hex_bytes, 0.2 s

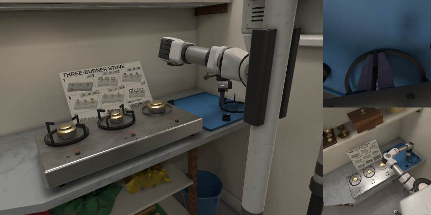R 294 399 1100, 1 100 0, 22 0 98, 5. Base. Camera 1269, -2 35 94, 100 6 0

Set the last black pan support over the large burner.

90176D742800800800FFF800800800
